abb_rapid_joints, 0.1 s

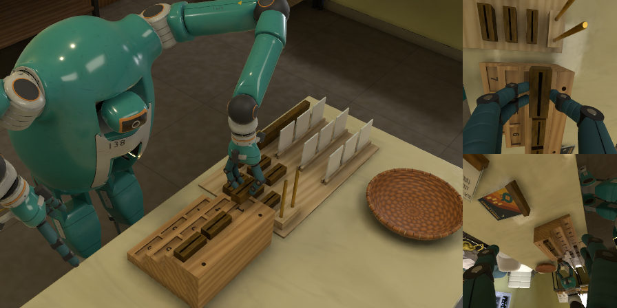R joints 71 119 -56 111 136 -70 -144, 379 -391 1094, 22 42 -88, -89 45 -1, 126, tips 0 -75 146, 12 74 147, -12 74 147. L joints 117 52 -106 108 -83 62 75, 465 106 934, 12 0 -99, 99 -1 12, 27, tips 0 22 145, 12 -22 146, -12 -22 146. Torso joints 467. Base. Camera 1138 -867 2025, -46 62 -64, 77 63 5
T_ROB_R: MoveAbsJ [71.4,119.2,-55.7,110.7,135.7,-69.5,-143.8], vmax, fine, tool0;
T_ROB_R: g_MoveTo 126.1;
T_ROB_R: Set_thumb [0.0,-74.9,145.6];
T_ROB_R: Set_index [11.5,73.7,146.7];
T_ROB_R: Set_middle [-11.5,73.7,146.7];
T_ROB_L: MoveAbsJ [116.6,52.5,-105.6,107.7,-82.7,61.7,74.7], vmax, fine, tool0;
T_ROB_L: g_MoveTo 26.6;
T_ROB_L: Set_thumb [0.0,21.7,145.0];
T_ROB_L: Set_index [11.5,-22.1,146.1];
T_ROB_L: Set_middle [-11.5,-22.1,146.3];
Set_torso [467.2];
Set_base [0.0,0.0,0.0];

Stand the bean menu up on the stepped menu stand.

T_ROB_R: MoveAbsJ [71.6,119.5,-55.5,110.8,136.0,-69.6,-143.8], vmax, fine, tool0;
T_ROB_R: Set_index [11.5,73.6,146.8];
T_ROB_R: Set_middle [-11.5,73.6,146.8];
T_ROB_L: MoveAbsJ [117.3,48.4,-106.4,105.6,-83.2,60.2,76.9], vmax, fine, tool0;
T_ROB_L: g_MoveTo 11.7;
T_ROB_L: Set_thumb [0.0,6.6,139.5];
T_ROB_L: Set_index [11.5,-9.4,142.2];
T_ROB_L: Set_middle [-11.5,-10.1,142.5];
Set_torso [466.0];
